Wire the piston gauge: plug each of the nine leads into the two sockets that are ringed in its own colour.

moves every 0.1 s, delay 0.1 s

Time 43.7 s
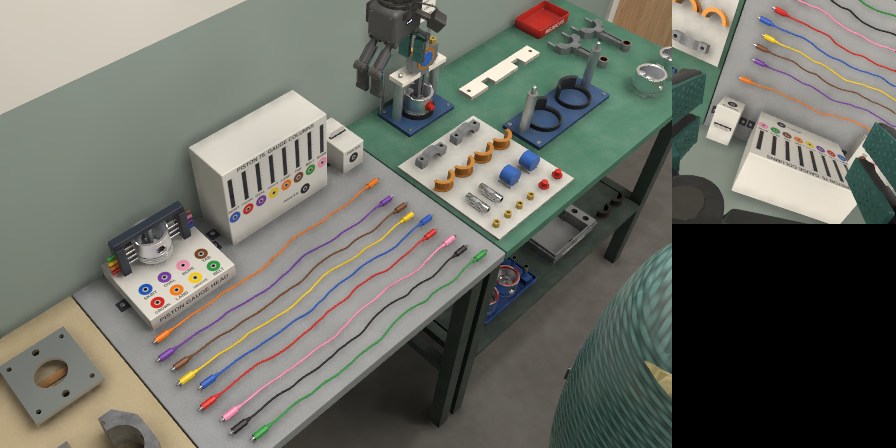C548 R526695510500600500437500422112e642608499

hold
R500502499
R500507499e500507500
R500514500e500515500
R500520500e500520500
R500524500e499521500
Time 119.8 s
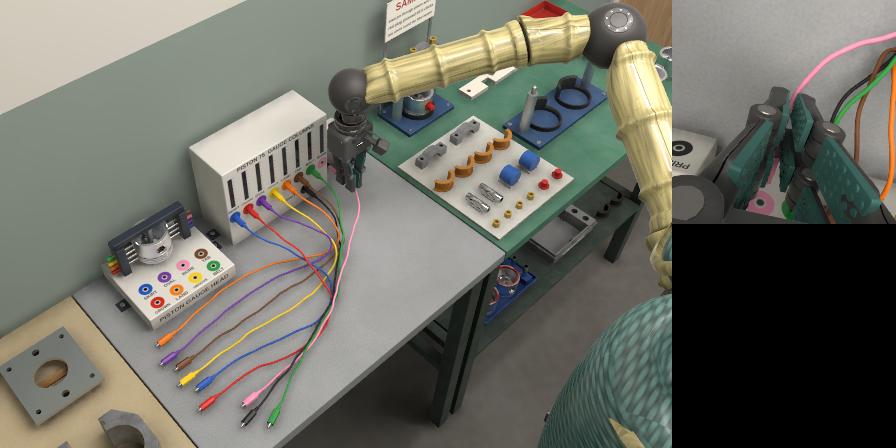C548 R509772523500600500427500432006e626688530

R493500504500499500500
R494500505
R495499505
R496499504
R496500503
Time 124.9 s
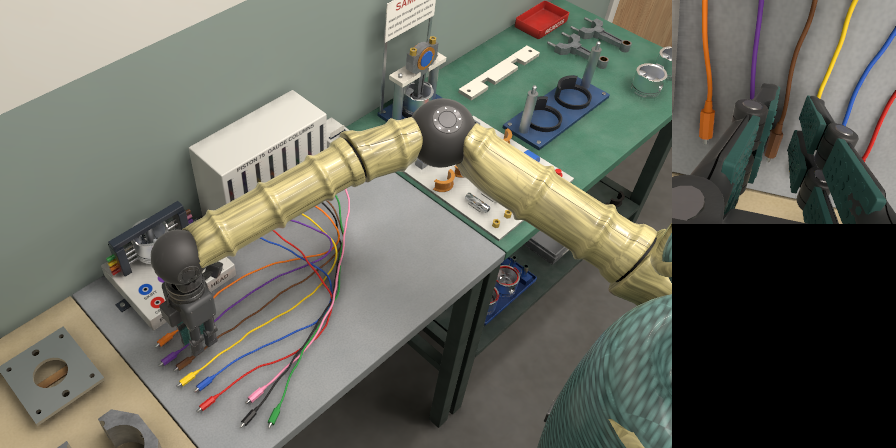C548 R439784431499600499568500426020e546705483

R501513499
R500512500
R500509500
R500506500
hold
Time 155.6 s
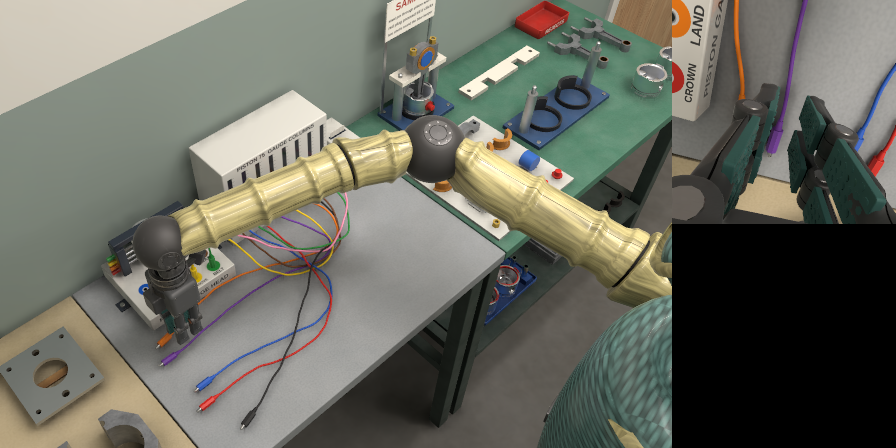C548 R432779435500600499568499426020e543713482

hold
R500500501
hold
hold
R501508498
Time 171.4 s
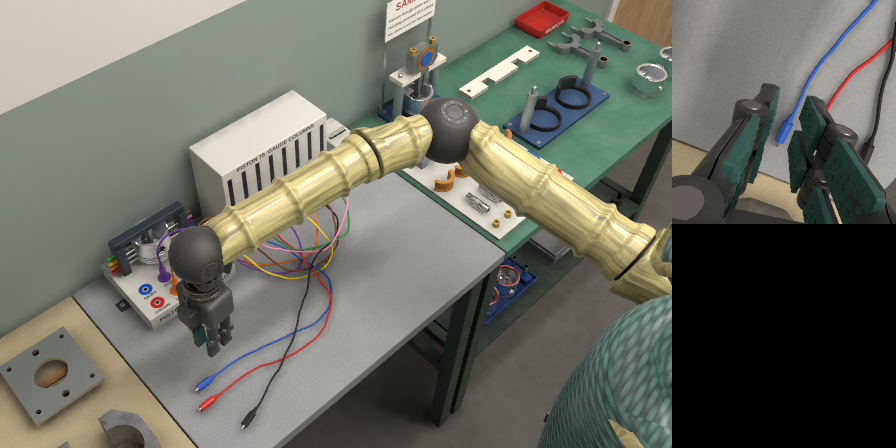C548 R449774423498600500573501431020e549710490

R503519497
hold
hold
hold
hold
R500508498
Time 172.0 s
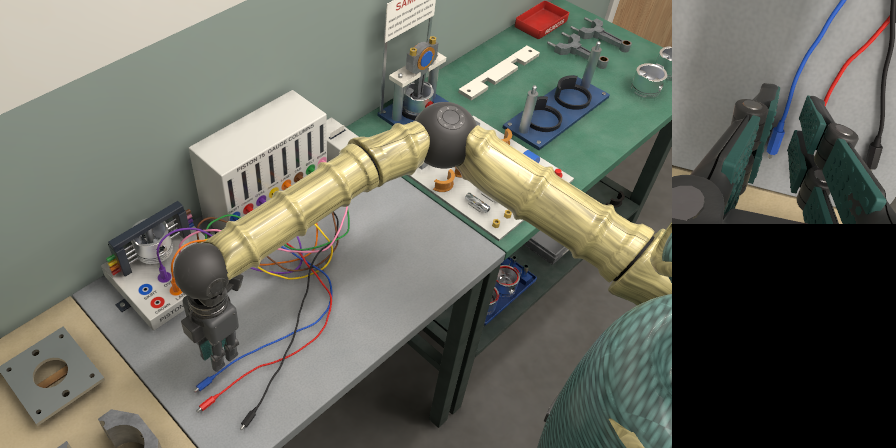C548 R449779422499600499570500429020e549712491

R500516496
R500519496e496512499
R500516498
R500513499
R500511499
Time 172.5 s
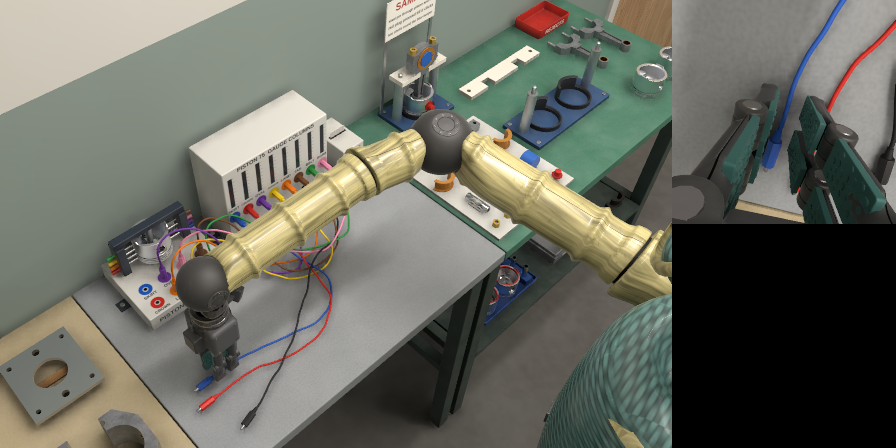C548 R449787421499600499570500429020e548716490

R500509500
R500507500
hold
R500501500500500500490
R500501500500500500480
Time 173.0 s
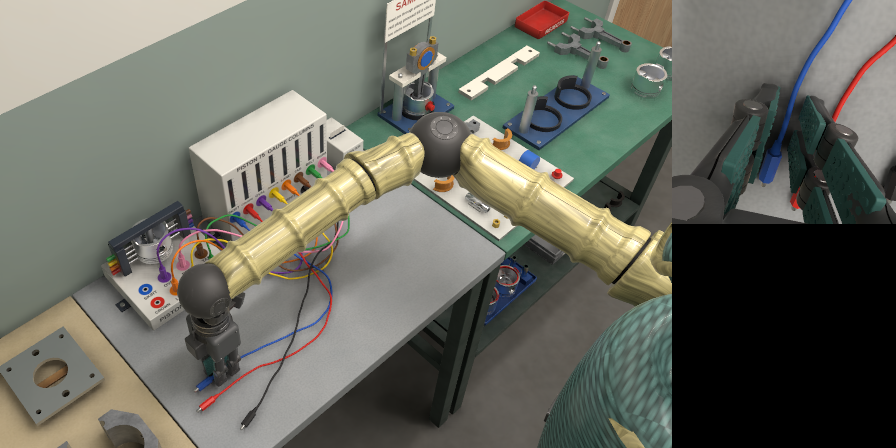C548 R449790421499600499570500429020e547717490

hold
hold
hold
hold
R498483501503497500500e499489495
R496464504509494501500e499474489
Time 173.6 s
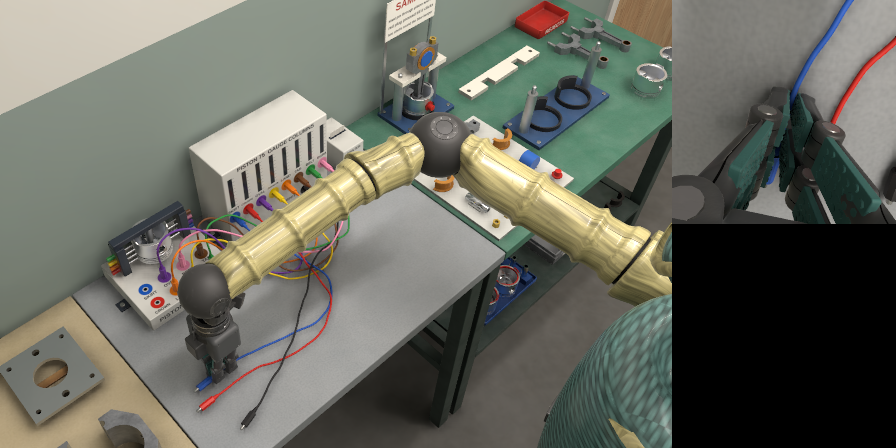C548 R449790421499600499571500429005e547715490

R490450510522486502500e494455472
R482447518535478502500e490443455
R476451522542474500500e489444445
R473458525545472498500e490452443
R470465529546473496500e492462446
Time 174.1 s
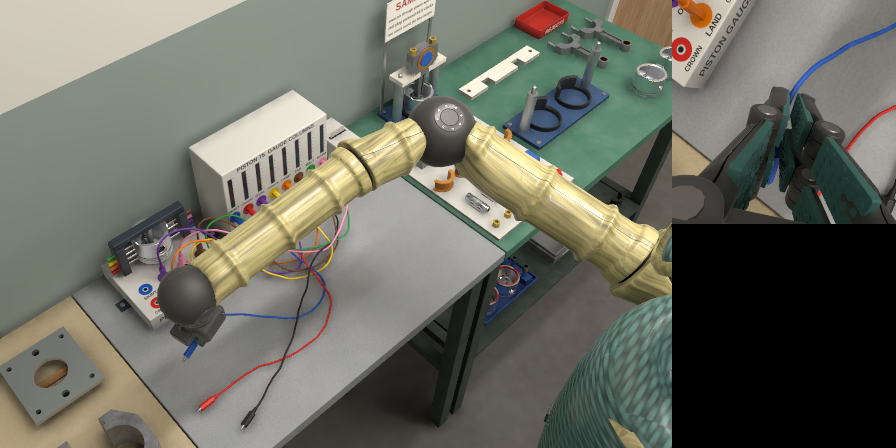C548 R440764430489586549590529468005e542689467

R466470532547474495500e493472450
R460477535547475494500e492483454
R456485539547477494500e490495460
R456502539542481495500e484520480
R460520535536486496500e480546501
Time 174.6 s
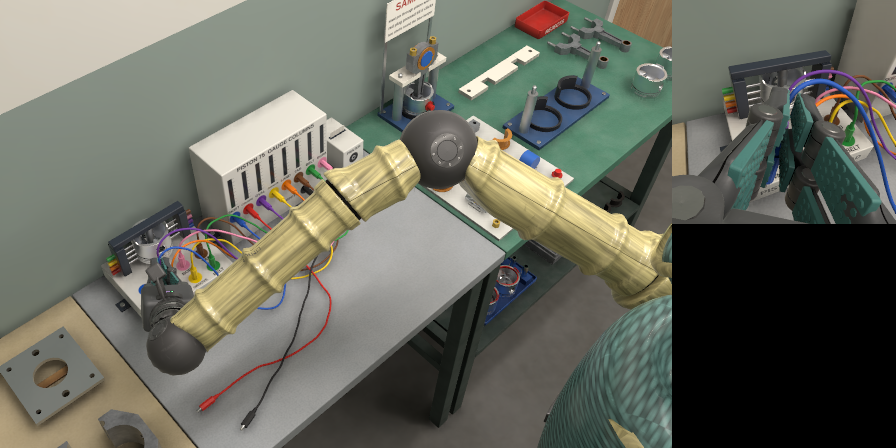C548 R420753449463526589593515534005e536686446

R473533524523492497500e482548506
R486535512511496499500e487535501
R496520503505498500500
hold
hold
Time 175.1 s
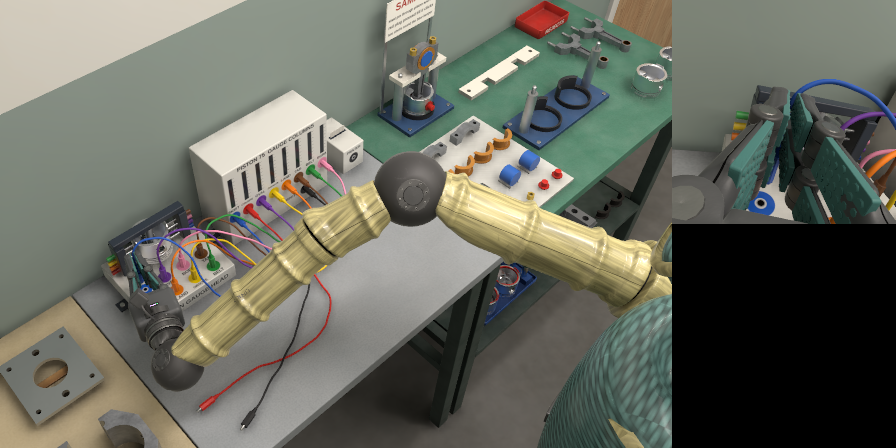C548 R410766458454501589589499546005e530701447

R500500500
hold
R501503500
R502506501
R501508501
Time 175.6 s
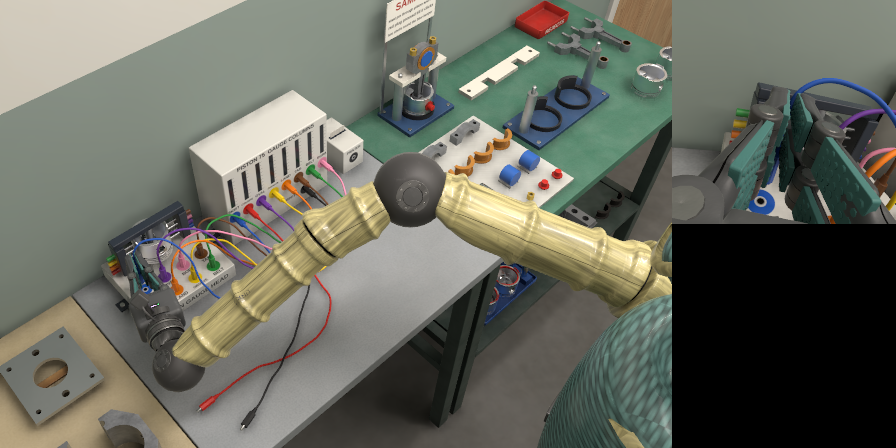C548 R410767458454501589589499546005e530701447

R501508500
R500507500
R500506500
R500506500
R500506500e499506502
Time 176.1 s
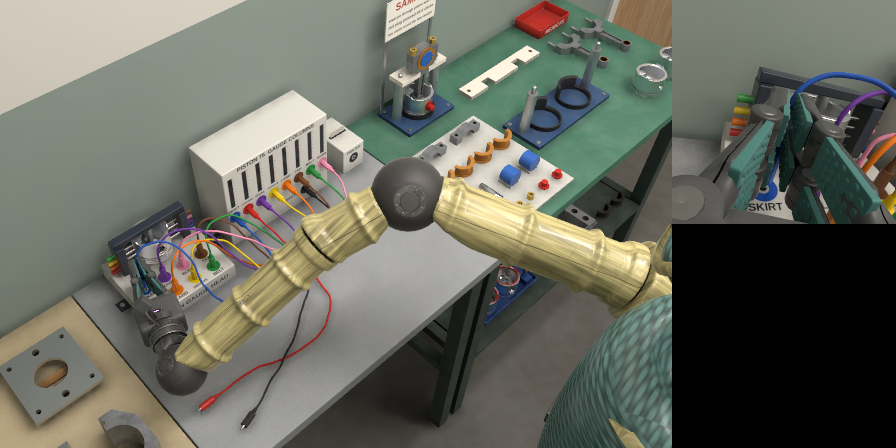C548 R410771459454501589589499546005e529704446

R500507500e499507503
R500509500
R500510500
R500512500
R500511500
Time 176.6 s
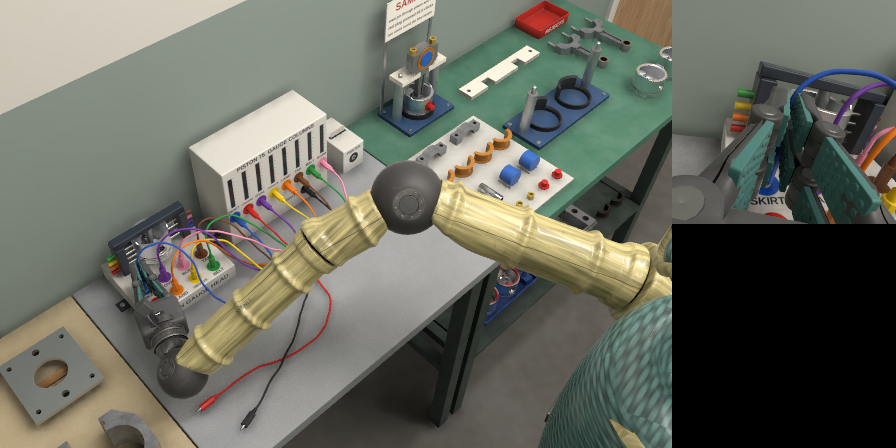C548 R410773459454500589589500546005e529706447

hold
hold
R500504500
R500501500498500499514
hold
R500499500
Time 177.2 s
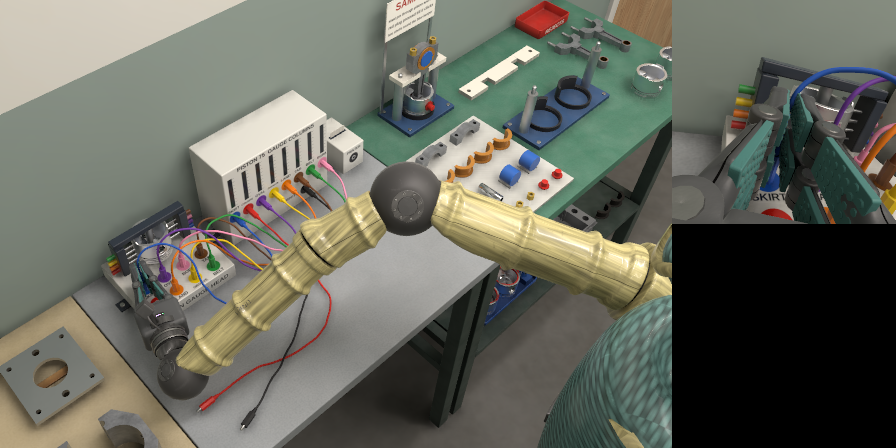C548 R410773459454501589589500546019e529705447

hold
R501499499
R503499495
R506497489499499500500e501495500
R512494481494498500500e506487507
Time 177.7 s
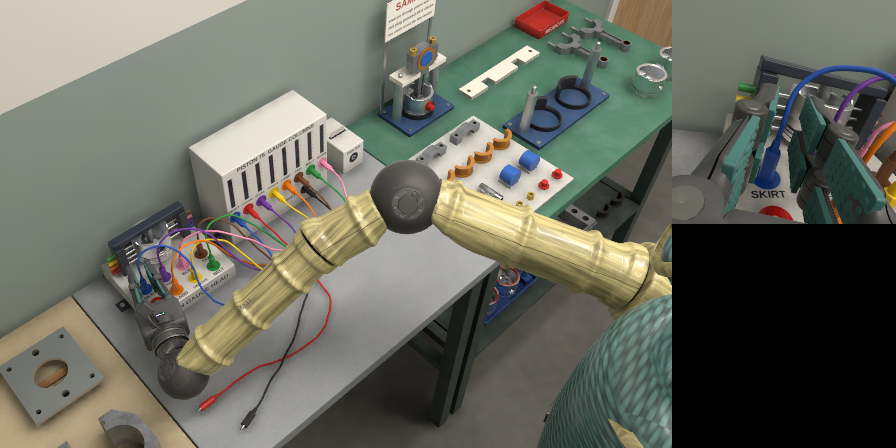C548 R411773457454501589589500546020e529704447

R516492476486496501500e511479517
R517492477471493503500e521475539
R517494480458491504500e530475557
R517494482451492504500e536478563
R516494481448495502500e536492565
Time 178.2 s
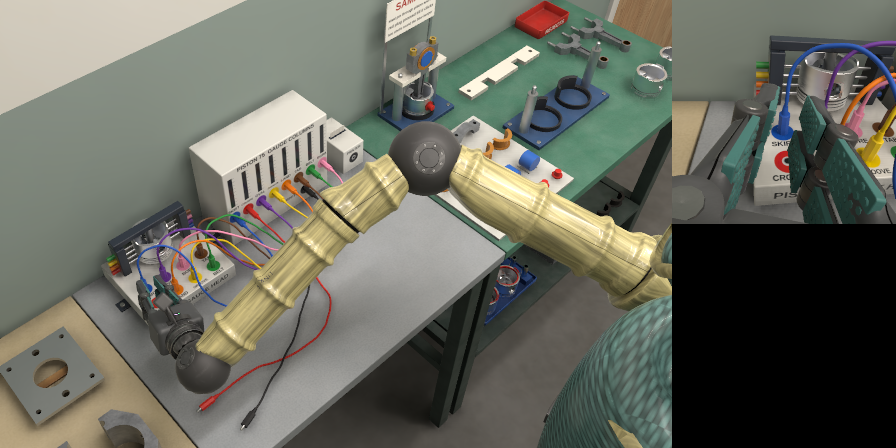C548 R420769445443539573582529549020e542691468

R517495478448500497500e532510563
R519495479449506491500e524525554
R522495478454515484500e511529533
R525495475460522477500e498526511
R530496469468530474500e489517494
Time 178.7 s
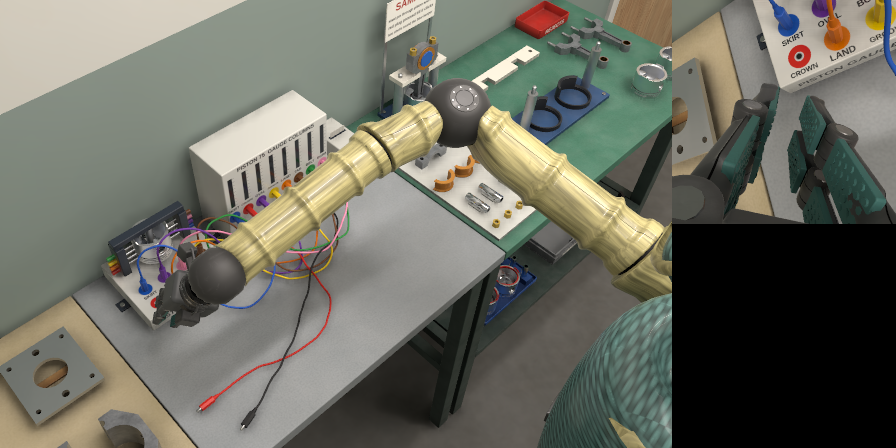C548 R430766432459589519591542497020e551701489

R536499466477537474500e486508485
R540509464485539479500e490505488
R539522464492537486500e495506495
R528531476497526493500e496509499
R515534487499513497500e496513501
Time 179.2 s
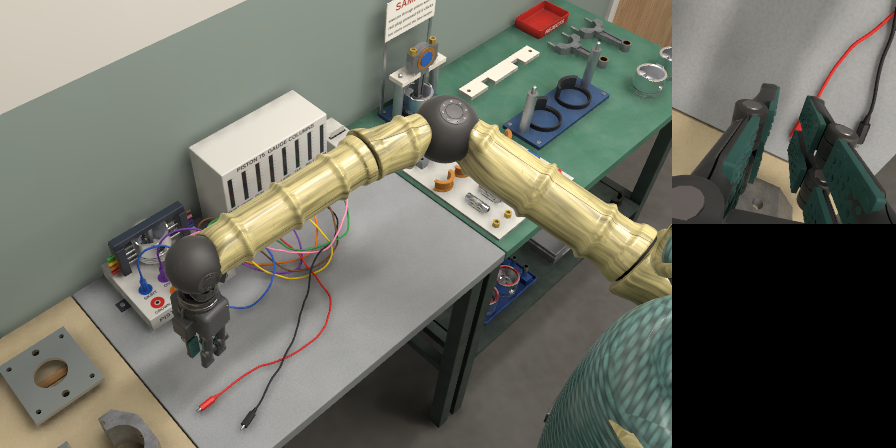C548 R449771414497600500573502432020e547705486

R505523495499505498500
hold
hold
hold
R501510498
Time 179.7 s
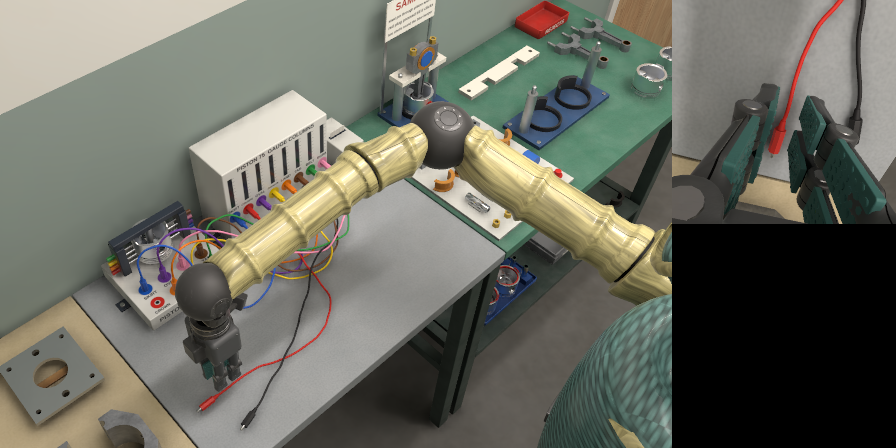C548 R452779412499600499568500427020e547708486

R501518496
R501518496
R500514498e498510501
R501513500
R500513500
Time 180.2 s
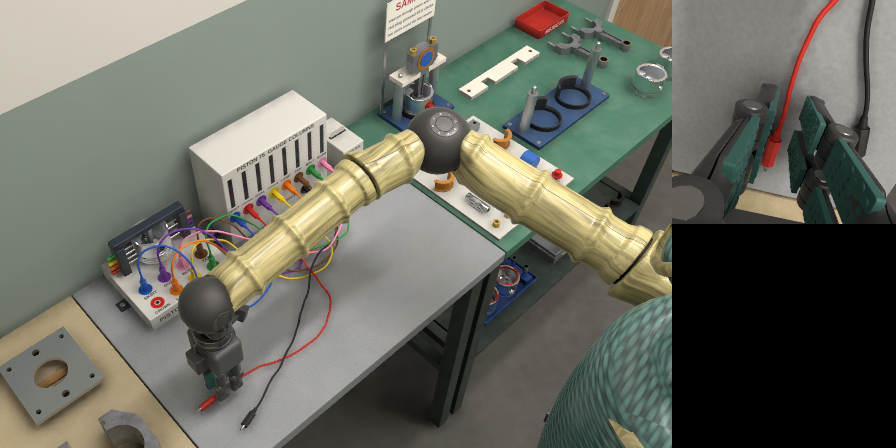C548 R452787411499600499568500427020e545712486

R500509500
R500506500
hold
hold
R500502500500500500490
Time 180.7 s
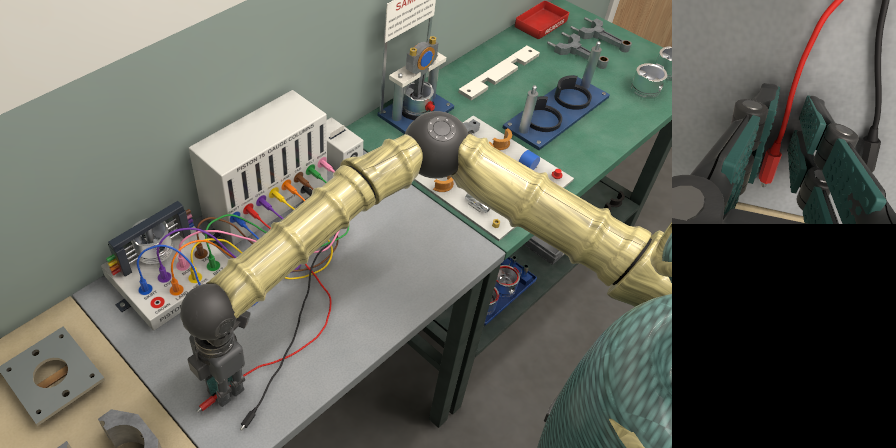C548 R452790411499600499568500427020e545713486

R500502500500500500490
R500502500500500500490
R500501500500500500490
hold
hold
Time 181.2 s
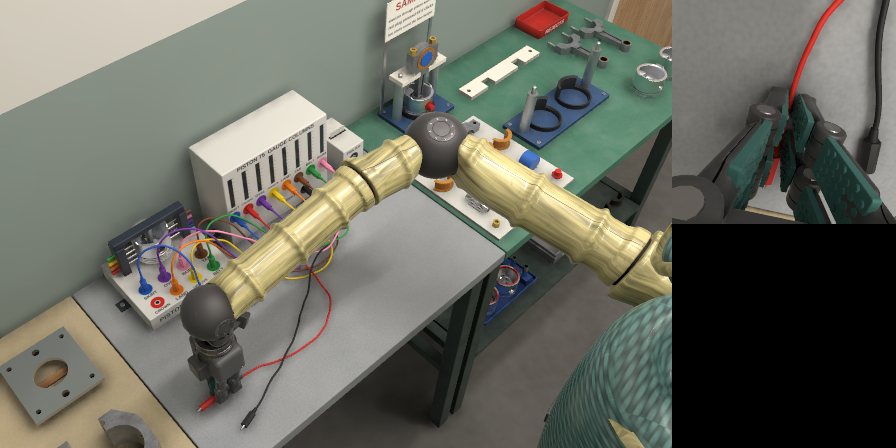C548 R452790411500600499568500427006e545713486

hold
hold
R499483501503498501500e501489497
R496464504508494502500e500473489
R490450511522485502500e496453469
R484447519535477502500e493443452
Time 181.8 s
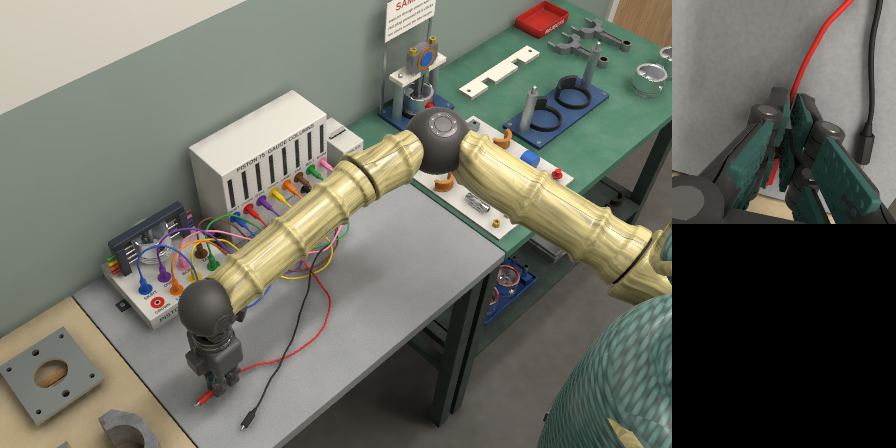C548 R451780413497600508573508432005e544702480

R480452522542473500500e493445444
R477458526545473498500e494452442
R474464530546473496500e495462443
R470469533547473494500e497470448
R465477538547475493500e495481453
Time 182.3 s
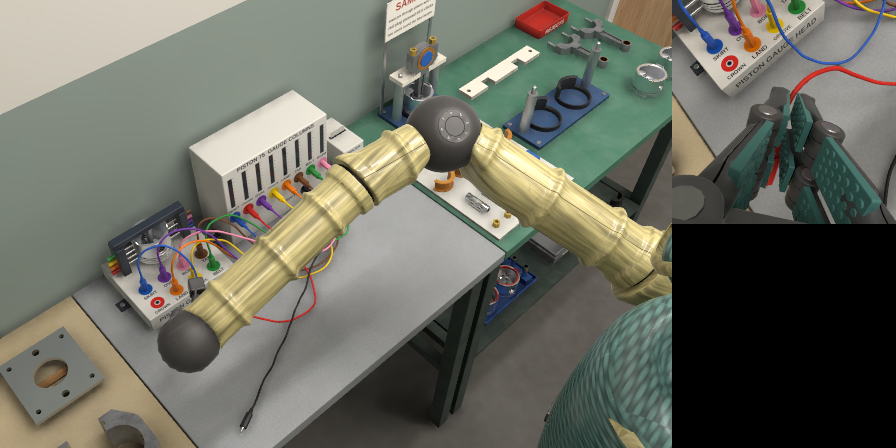C548 R438758427480566572594533496005e541679451

R461485542547477493500e492494462
R460503542543481494500e484523487
R463520538537486495500e479545505
R475533526524491497500e481549514
R488534512512495499500e487539512
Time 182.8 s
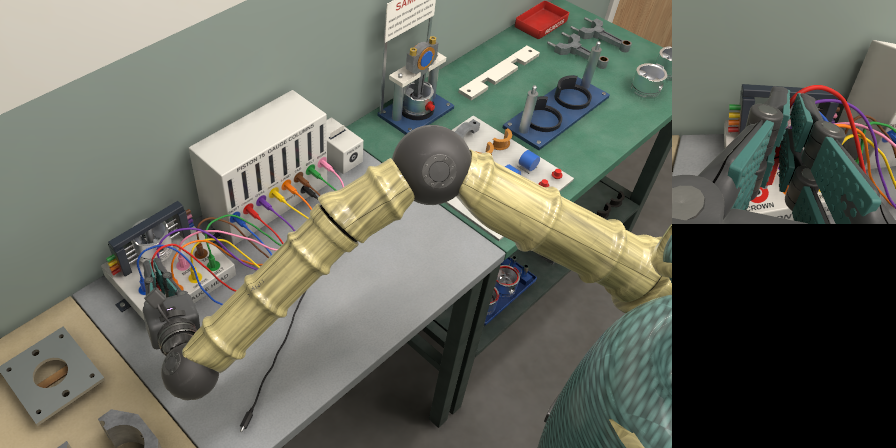C548 R419759449456506590590503544005e533692445

R497520504e493521505
R499508501e498507501
Re500501501
hold
hold
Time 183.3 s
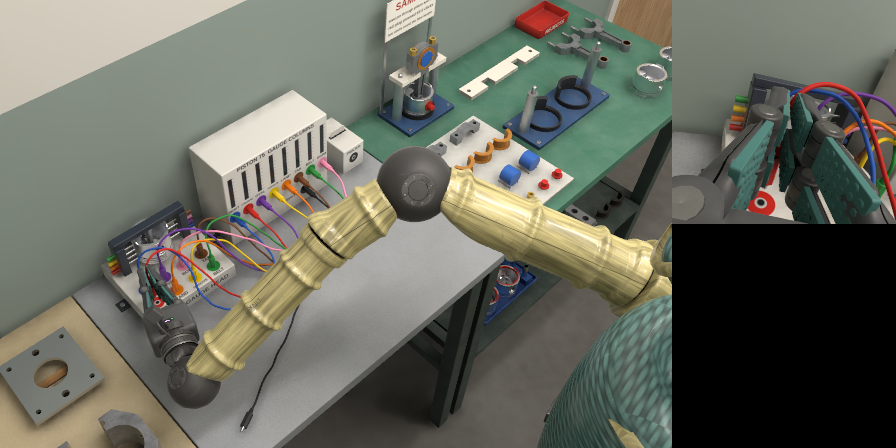C548 R417766451454501589589500546005e531697446

R502503501
R502506501
R501508501500500501500
R501508500
R501507500
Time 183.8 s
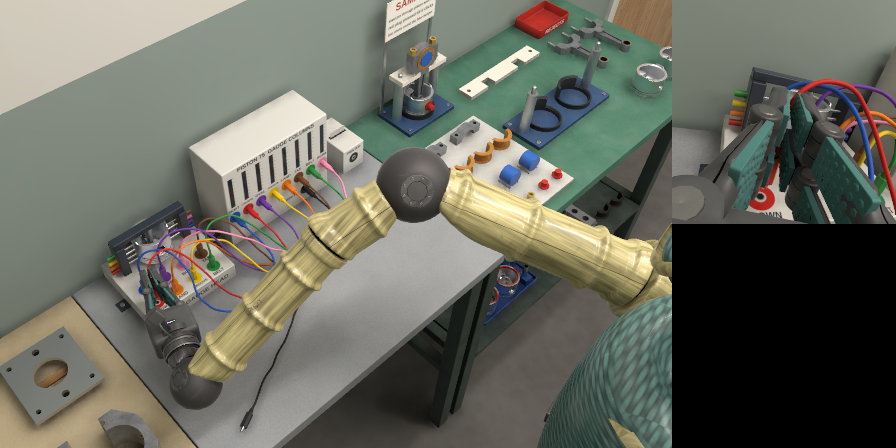C548 R417769451454501589589501546005e531699446

R500506500
R500506499
R500506499e499506502
R500508499
R500510499
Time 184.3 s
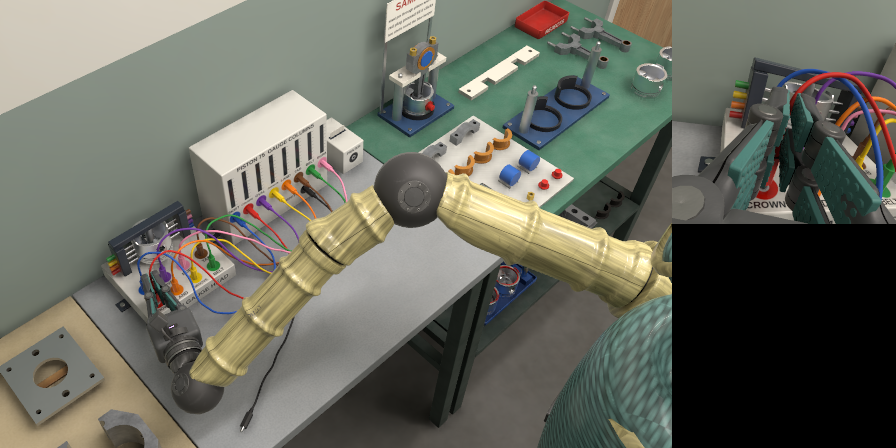C548 R417771451454500589589501546006e530701446

R500511499
R499513499
hold
hold
R500505499
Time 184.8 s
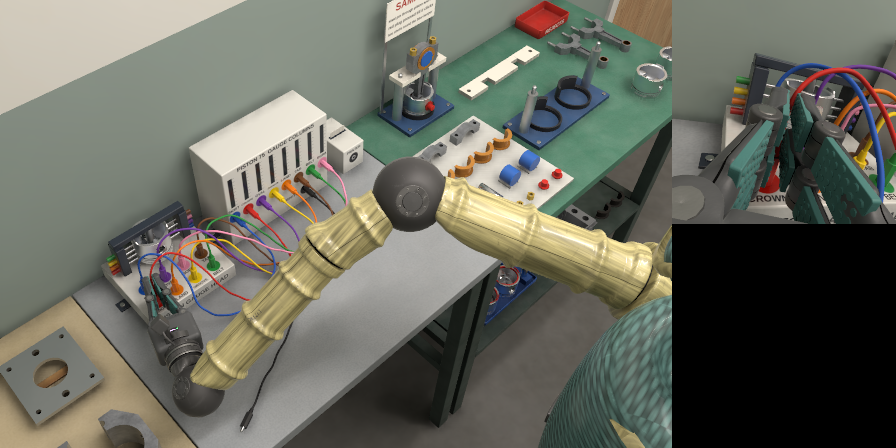C548 R417773451454498589589501546006e529702446

R500502499498500498514
R500501499
hold
hold
R501499499
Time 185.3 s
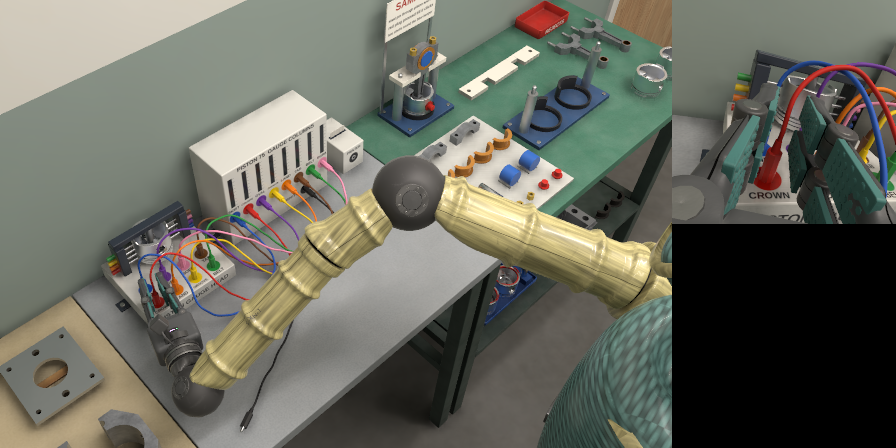C548 R417773451454501589589500546020e530701446

R503499495
R506497489499500500500e501497501
R512494482495498500500e505489506
R517492478488496500500e510481514
R519492478474493501500e520478538
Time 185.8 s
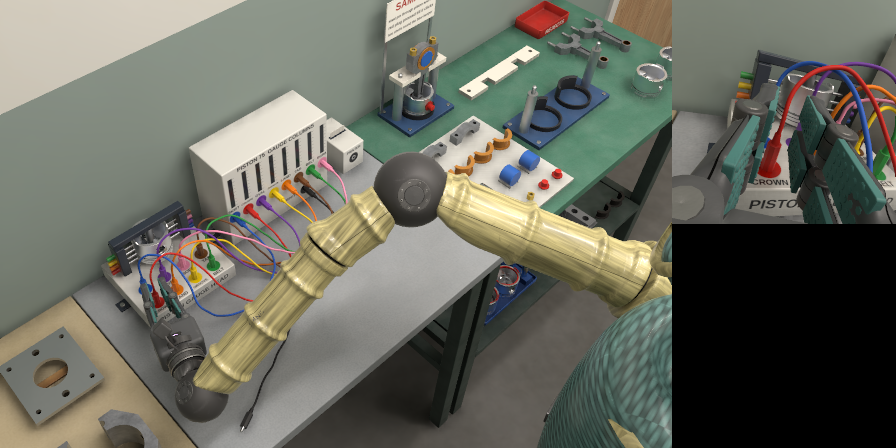C548 R421772445452506587588503548020e532696448

R519494480461490501500e530476558
R518495483455490499500
R518494482453492498500e537491566
R519495480452496494500e535504563
R522494479453500488500e529520558
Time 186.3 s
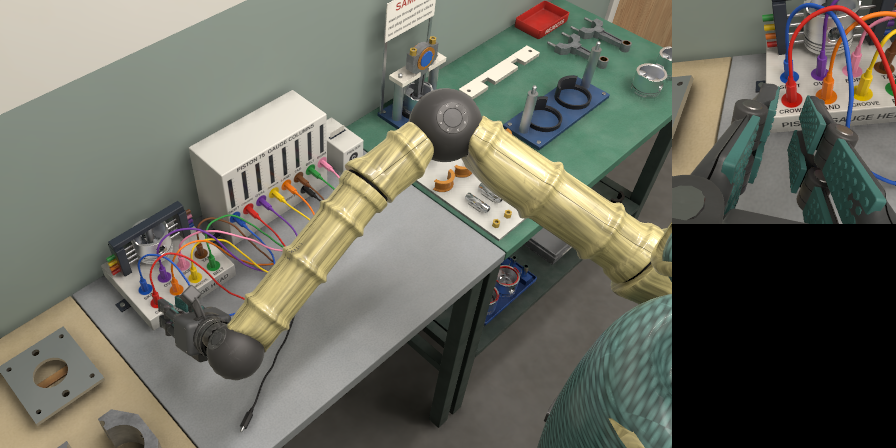C548 R432768433441561553581540543020e550690481

R525494479458506482500e517527541
R528495478464512475500e504526521
R535497472471518472500e494520504
R543499467479524471500e490514494
R546508466487525477500e492508493
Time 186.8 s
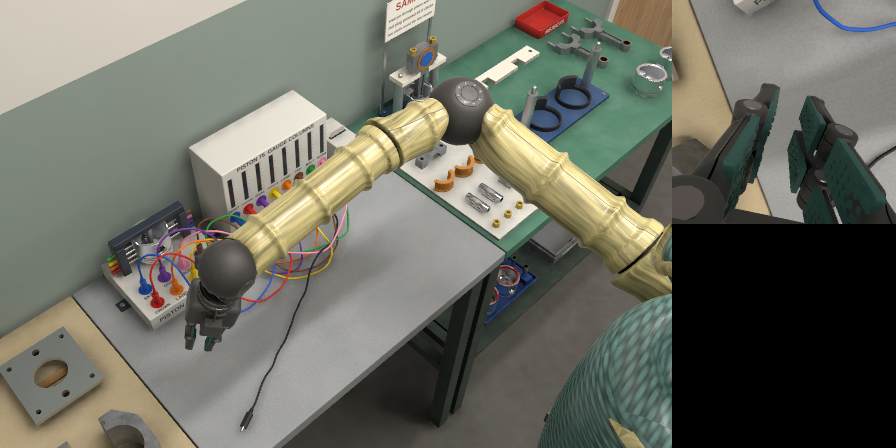C548 R448765419479598506598521497020e553701490

R544520468493522485500e495507497
R533529477497516492500
R518532487498509496500
R507525495
R502512498
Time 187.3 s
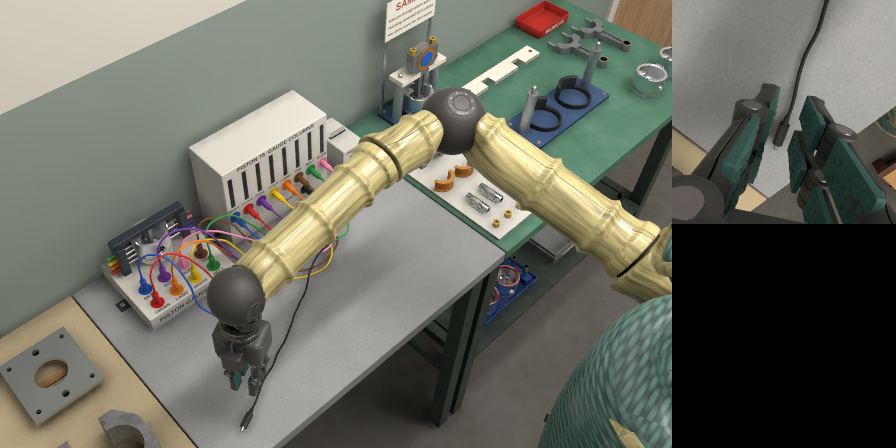C548 R465777407499600499595500467020e551705490

Re499505501
hold
hold
R501504500
R503513498
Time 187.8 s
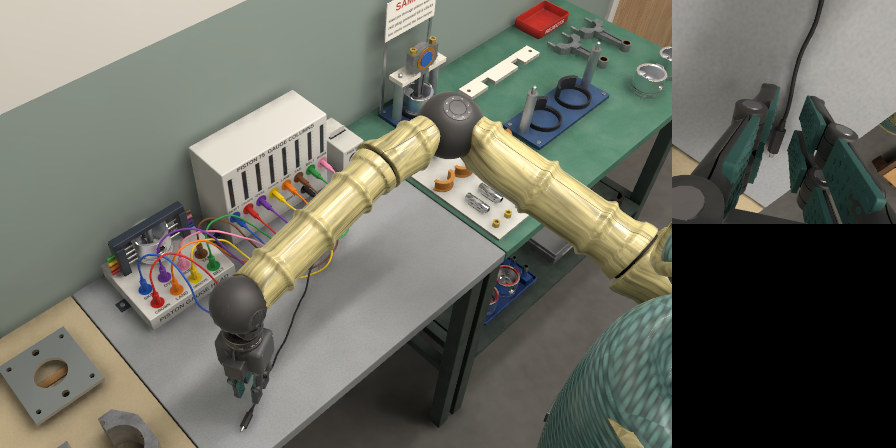C548 R465779406500600498595500467020e551706491

R503518498500501500500
R502517499e498509501
R501513500e498509501
R501512500e498506500
R500510500e498506500
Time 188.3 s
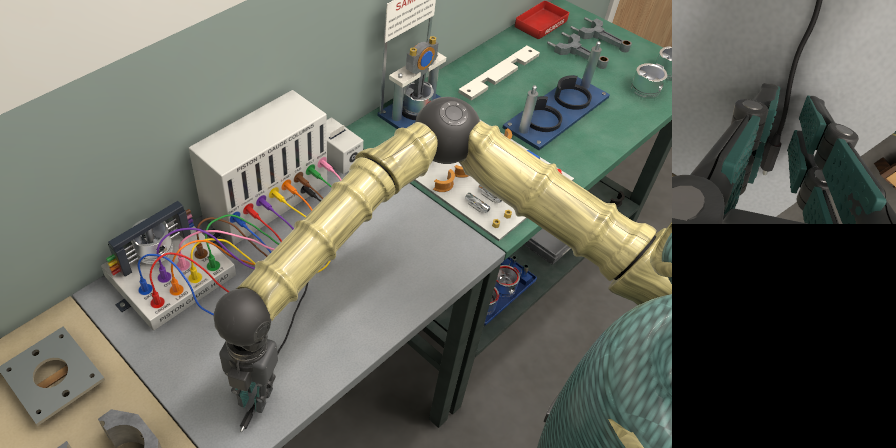C548 R466788406500600498594500467020e550710491

R500508500
R500504500
hold
R500502500500500500490
R500502500500500500490
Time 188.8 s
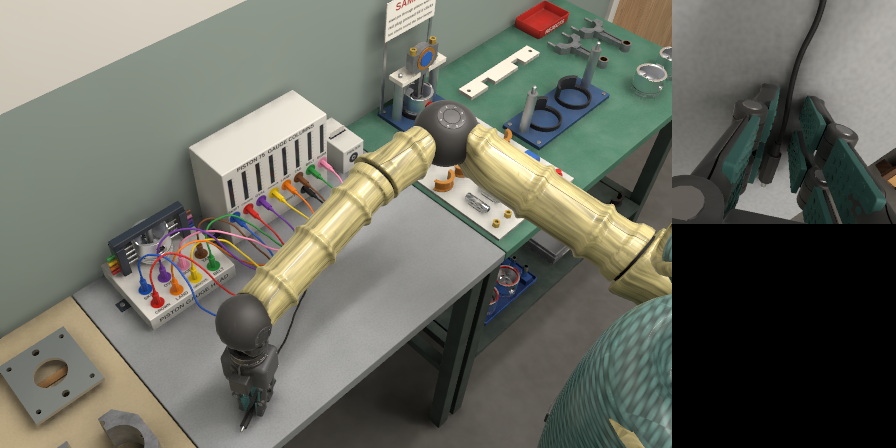C548 R466790406500600498594500467020e549711491

R500502500500500500490
R500501500500500500490
hold
hold
hold
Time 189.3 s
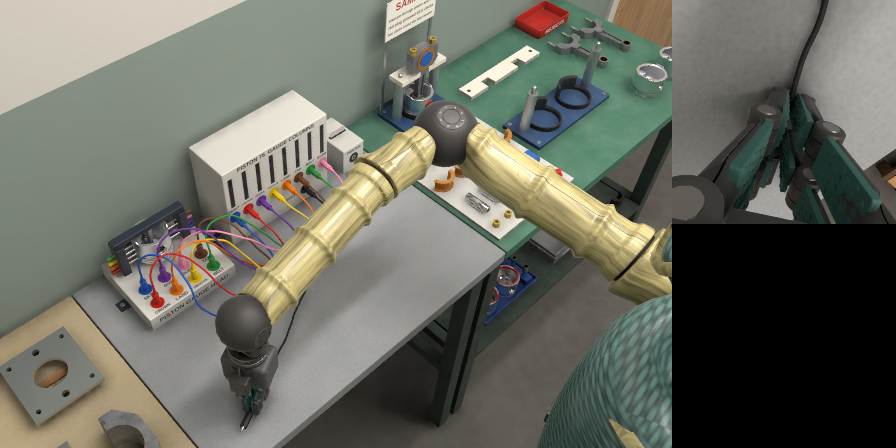C548 R466790406500600499594500467006e549711491

hold
R504485506500501500500
R508470516500504500500e515484513
R516464531500509500500e526481524
R522469543500514500500e535481532
R525475552500519499500e541483536
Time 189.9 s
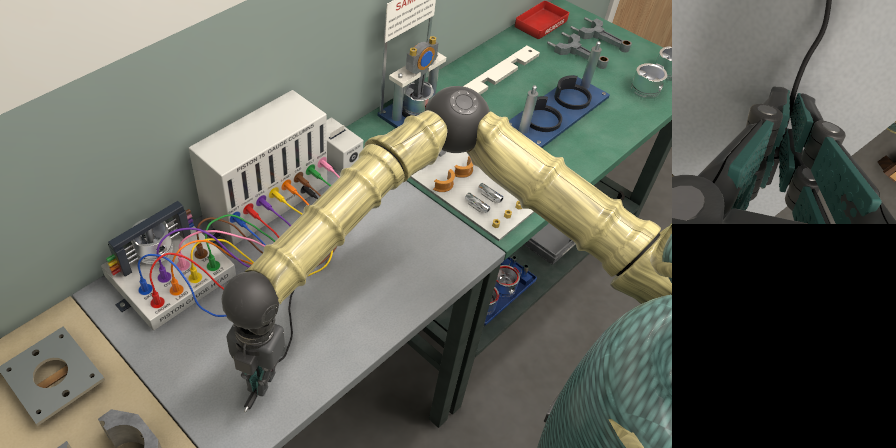C548 R471779415499600499591500457006e561703500

R527481555500522499500e543486535
R528486556500525499500e546488534
R528489557500528499500e547490532
R528491558500530499500e547491529
R528493558500531499500e548492527
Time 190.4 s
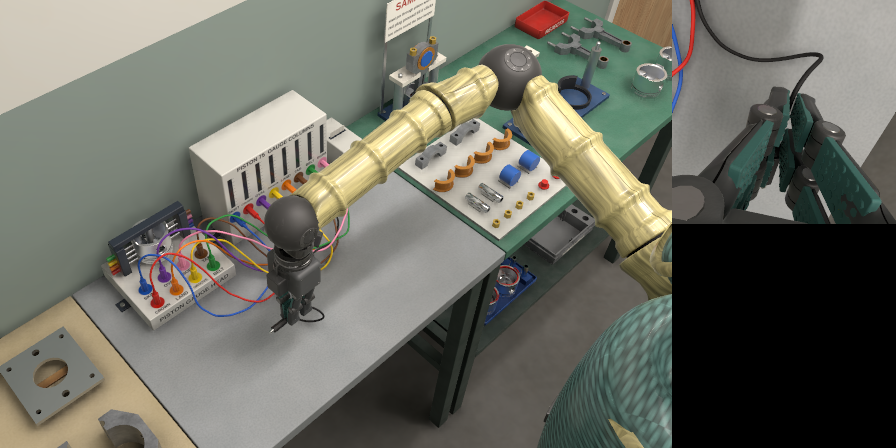C548 R487770446499600499562500421006e586697518

R528495558500532499500e548494524
R528497558501533499500e548496522
R527498558501533499500e546498519
R526500557500533499500e545500517
R526502557500532500500e545502515
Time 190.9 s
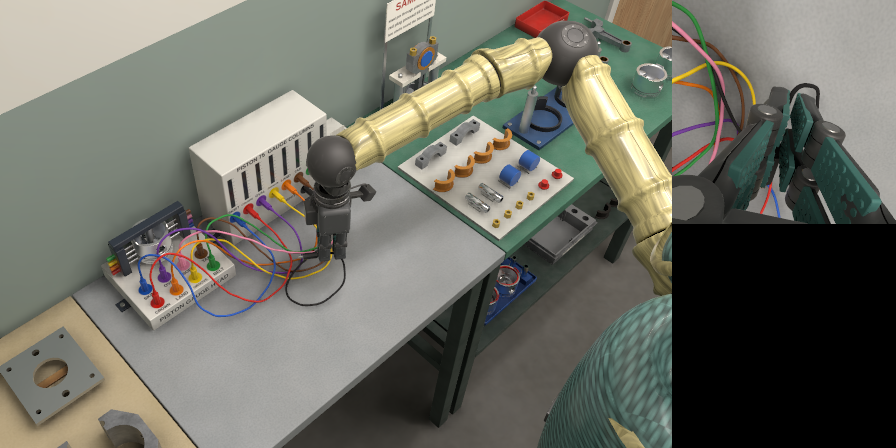C548 R503768477499600499504499400006e613695530

R526502558501531500500e544502513
R526504558501529499500e541505512
R525506558501528499500e538506510
R524509558501525500500e536509509
R523511558501523500500e533511508
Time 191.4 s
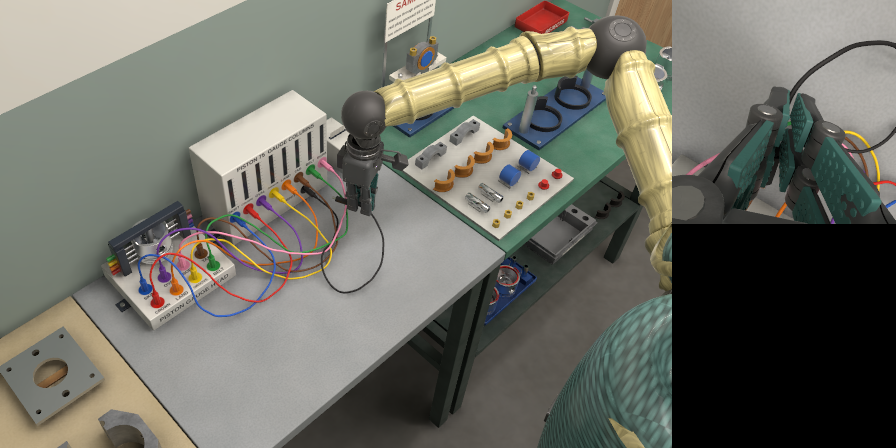C548 R517771509499600499450499414006e636699536

R521515557500520500500e528511506
R517520554500516500500e521513505
R510522542501510500500e512515505
R503523529501504500500
R499514514501501500500
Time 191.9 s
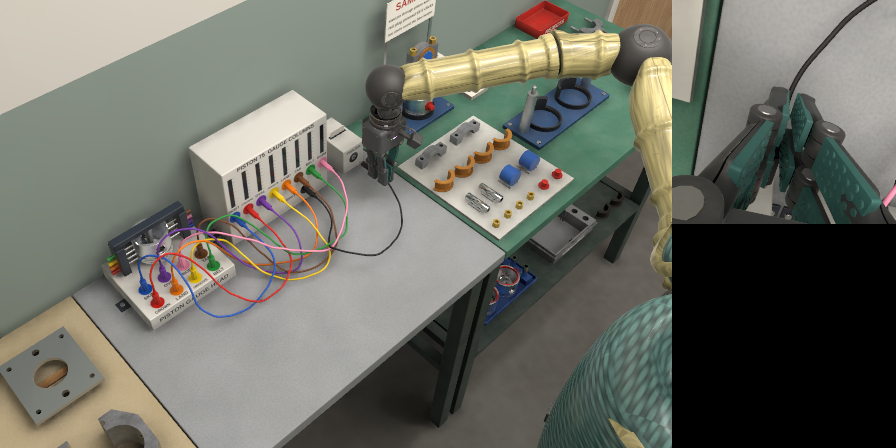C548 R527781537499600499427499432006e646706539

hold
R499499499501500500500
hold
hold
R500499499
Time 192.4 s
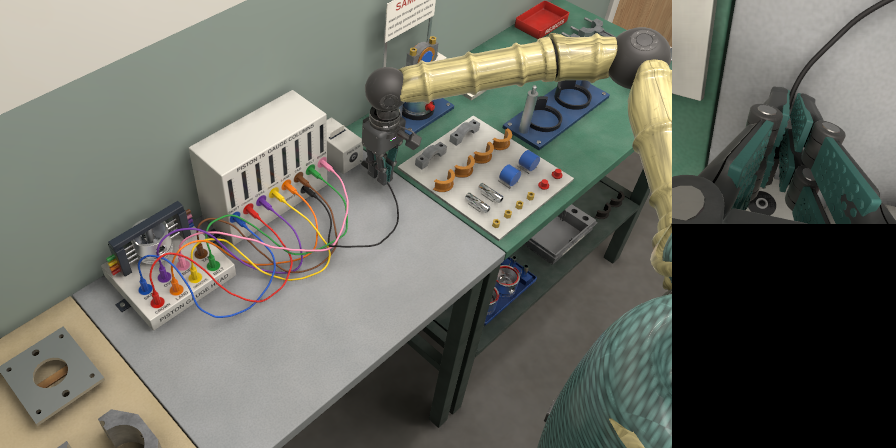C548 R527783539499600500426500432006e646706539

R500498498
R499498498
hold
hold
hold
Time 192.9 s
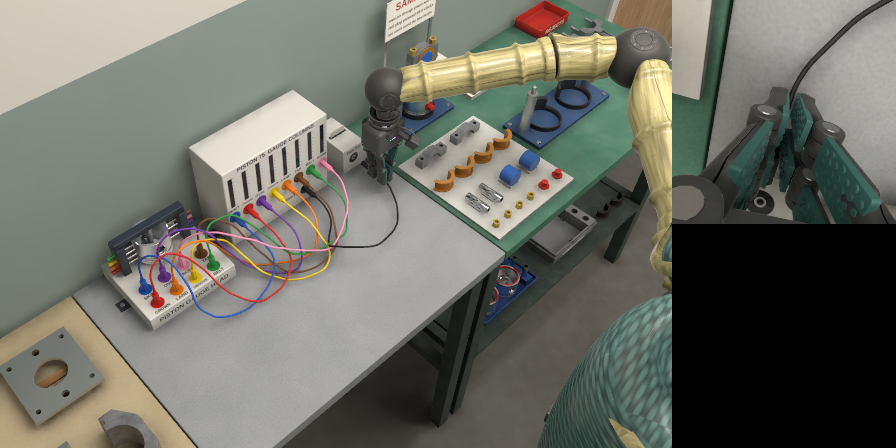C548 R526783539499600500426500432006e646706539

R497499501
R495500502500499500500
R494500504
R494500505
R495499505
R495499504
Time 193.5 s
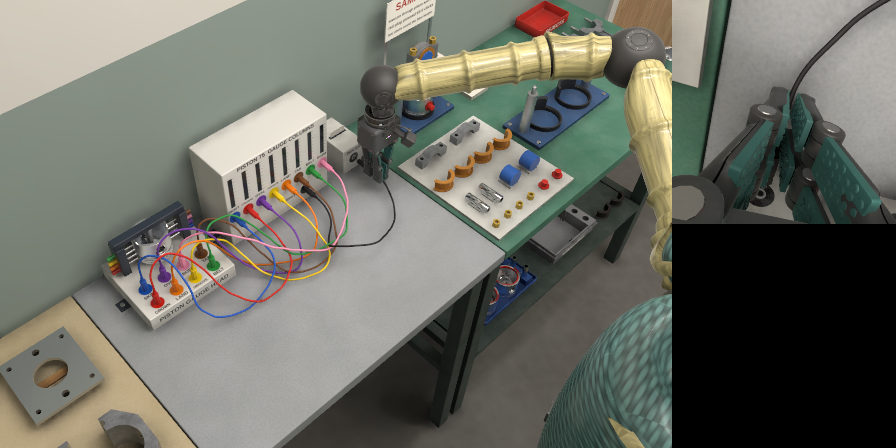C548 R524783541499600500427499432006e643706538

R496499504
R496500504
R495500504
R495499505
R494499506
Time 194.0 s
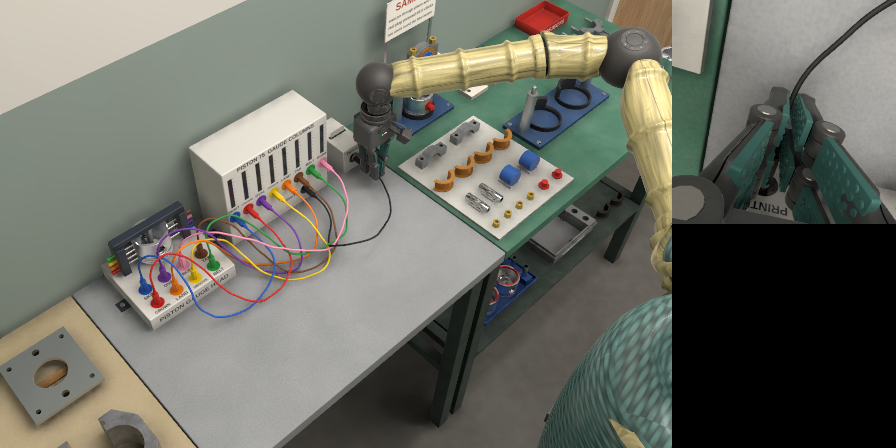C548 R522783543500600499427499432006e640706538

R494500506
Re498504501
hold
hold
hold
